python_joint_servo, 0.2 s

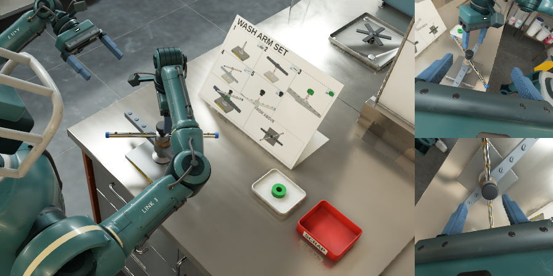R joints 87 -3 -73 60 79 -102 94, 519 57 201, -1 3 -100, 55 84 2, 66. L joints 39 56 -12 99 -59 84 -45, 454 237 308, 13 -91 -40, -98 -17 6, 110. Torso joints 483. Base. Camera -105 -645 1202, 50 43 -75, 72 -69 7
right.servo_j([1.510, -0.048, -1.269, 1.039, 1.383, -1.781, 1.640])
right.gripper.move(0.066)
left.servo_j([0.689, 0.976, -0.212, 1.733, -1.024, 1.459, -0.788])
left.gripper.move(0.110)
torso.move(0.483)
base.move(0.000, 0.000, 0.000)

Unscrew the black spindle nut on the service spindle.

right.servo_j([1.517, -0.088, -1.279, 0.980, 1.373, -1.778, 1.604])
